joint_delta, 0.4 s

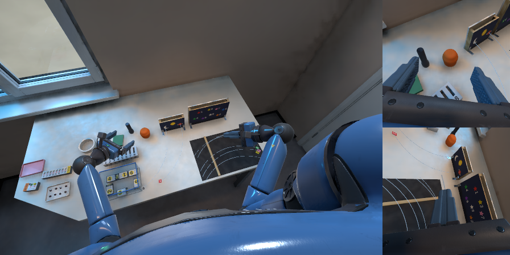R joints 42 -6 121 -124 106 -122, 419 -281 244, 51 61 -60, 78 -5 62, 0. L joints 15 0 97 50 -62 107, 579 194 168, 69 -51 -51, -67 -72 -17, 94. Torso joints 742. Base. Head -16 57. Camera 97 -19 893, 52 -15 -84, -28 -96 0

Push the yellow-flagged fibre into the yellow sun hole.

R494522544441475670500 B500500500 E501500
